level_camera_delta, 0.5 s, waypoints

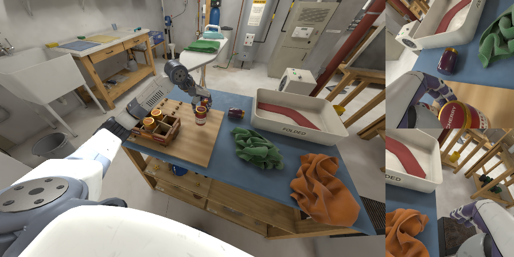R 518 299 160, 0 100 0, 76 0 65, 96, tips 15 -12 123, 21 106 124, 4 106 125, -13 107 122, -28 104 102. L 42 397 490, 0 100 1, -91 1 -41, 45, tips 15 -15 125, 25 -75 126, 6 -75 126, -10 -40 60, -21 -40 54. Camera 542, 0 74 68, 100 0 0

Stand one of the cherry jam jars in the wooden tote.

R500500500500500500500 L384458497500500500485t502476496i498512498m500512497r499498497l500498497
